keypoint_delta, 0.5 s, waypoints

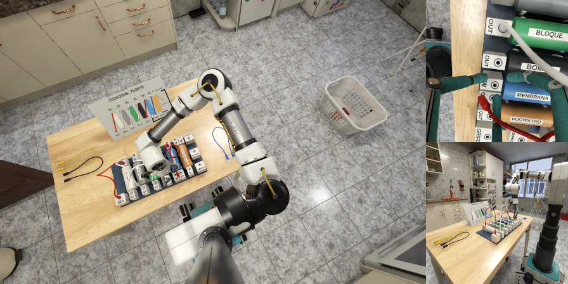R -231 1005 205, 0 100 0, -1 0 100, 35, tips 0 -24 200, 21 12 200, -21 12 199. Base. Camera 1122, 0 93 36, 100 0 0

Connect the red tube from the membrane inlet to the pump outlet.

R476513527500500496500500505t500500500i500500500m500501500 B500500500
